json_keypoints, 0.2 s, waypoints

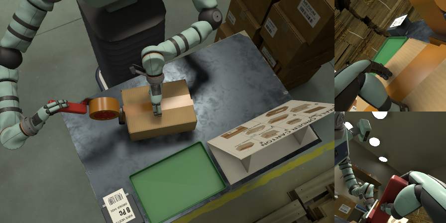R 370 -372 1046, -12 92 -36, 18 38 91, 16, tips 10 25 104, 19 53 105, 4 53 105. L 456 -70 916, 2 0 -100, -96 27 -2, 65, tips 12 -1 104, 18 -77 105, 4 -79 105. Base. Camera 912 -281 2092, -32 19 -93, 46 89 2
{"right": {"points": [384.2, -482.4, 1089.6, 366.3, -378.5, 1029.5, 373.0, -364.7, 1062.2], "thumb": [10.2, 24.6, 103.6], "index": [18.9, 53.5, 105.0], "middle": [3.6, 53.3, 104.6]}, "left": {"points": [454.5, -69.7, 1036.1, 415.6, -58.2, 915.5, 497.1, -81.5, 916.8], "thumb": [12.4, -0.7, 104.3], "index": [18.0, -77.5, 105.2], "middle": [3.6, -78.7, 105.4]}, "base": [0.0, 0.0, 0.000]}

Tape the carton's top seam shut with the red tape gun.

{"right": {"points": [387.1, -475.8, 1092.3, 371.1, -367.4, 1042.2, 375.2, -359.9, 1061.7], "thumb": [11.5, 58.6, 86.4], "index": [16.7, 31.6, 95.2], "middle": [3.5, 44.7, 101.2]}, "left": {"points": [454.8, -69.6, 1027.4, 414.4, -57.7, 907.2, 496.8, -81.4, 907.7], "thumb": [13.1, -1.7, 104.4], "index": [18.1, -77.5, 105.2], "middle": [3.6, -82.3, 106.7]}, "base": [-0.1, 0.0, 0.000]}
